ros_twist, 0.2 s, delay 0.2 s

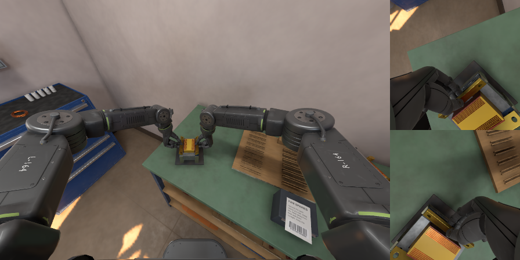R 545 -16 937, -1 67 -74, -5 -74 -67, 1, tips 13 32 104, 20 45 105, 5 46 105, -9 36 47, -18 35 43. L 545 78 936, -10 -75 -65, 4 -66 75, 1, tips 13 -33 104, 20 -46 105, 6 -47 106, -9 -36 47, -18 -35 43. Base. Head 0 46. Camera 136 1 1465, 69 0 -72, 0 -100 0

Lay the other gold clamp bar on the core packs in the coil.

right_twist: {linear: {x: 0.000, y: 0.000, z: 0.000}, angular: {x: 0.00, y: 0.00, z: 0.00}}
right_gripper: {position: 0.000}
right_thumb: {thumb_x: 0.000, thumb_y: 0.000, thumb_z: 0.000}
right_index: {index_x: 0.000, index_y: 0.000, index_z: 0.000}
right_middle: {middle_x: 0.000, middle_y: 0.000, middle_z: 0.000}
right_ring: {ring_x: 0.000, ring_y: 0.000, ring_z: 0.000}
right_little: {little_x: 0.000, little_y: 0.000, little_z: 0.000}
left_twist: {linear: {x: 0.000, y: 0.000, z: 0.000}, angular: {x: 0.00, y: 0.00, z: 0.00}}
left_gripper: {position: 0.000}
left_thumb: {thumb_x: 0.000, thumb_y: 0.000, thumb_z: 0.000}
left_index: {index_x: 0.000, index_y: 0.000, index_z: 0.000}
left_middle: {middle_x: 0.000, middle_y: 0.000, middle_z: 0.000}
left_ring: {ring_x: 0.000, ring_y: 0.000, ring_z: 0.000}
left_little: {little_x: 0.000, little_y: 0.000, little_z: 0.000}
cmd_vel: {linear: {x: 0.000, y: 0.000}, angular: {z: 0.00}}
head: {pan: 0.00, tilt: 0.00}
